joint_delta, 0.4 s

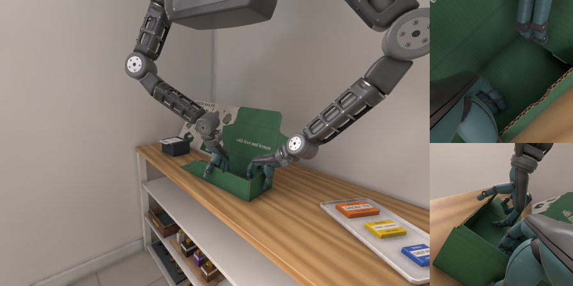R joints 6 52 -97 89 40 13 -31, 58 -150 823, 4 20 -98, 12 97 21, 39, tips 16 13 125, 23 67 125, 6 67 125, -10 44 56. L joints -23 19 -66 87 -33 -53 67, 23 15 807, -33 9 -94, -90 28 35, 68, tips 15 3 124, 22 -79 124, 6 -81 124, -10 -41 65. Torso joints 721. Base. Camera -619 -440 1185, 78 56 -29, 59 -81 3

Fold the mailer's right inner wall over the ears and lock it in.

R490485511474507495496486t501524496i499493498m500492497r500499500 L507493501476523500486506t500497501i501490501m500495501r500500499 T499 B500500500
